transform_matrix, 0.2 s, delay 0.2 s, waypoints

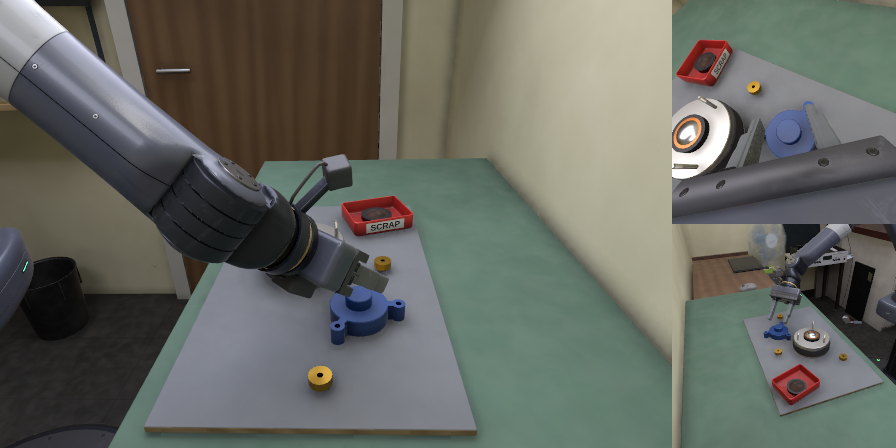R 641 -214 79, 69 34 -64, 45 -89 1, 52. Camera 496 -613 365, 25 85 -46, 95 -30 -3
matrix: 0.572 0.450 0.685 0.641 0.295 -0.893 0.340 -0.214 0.765 0.008 -0.644 0.079; gripper: 0.052

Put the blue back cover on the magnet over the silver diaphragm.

matrix: 0.569 0.453 0.686 0.640 0.294 -0.891 0.346 -0.212 0.768 0.005 -0.641 0.073
